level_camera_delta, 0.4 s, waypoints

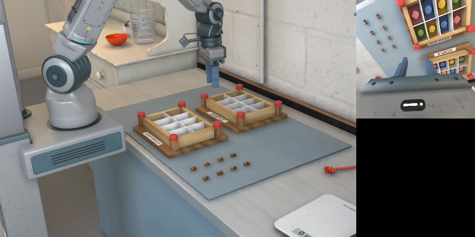R 85 515 1496, 2 100 0, -28 0 96, 40. Base. Camera 742, -2 39 92, 100 5 0

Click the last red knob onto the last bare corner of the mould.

R500499500500500501500 B500500500
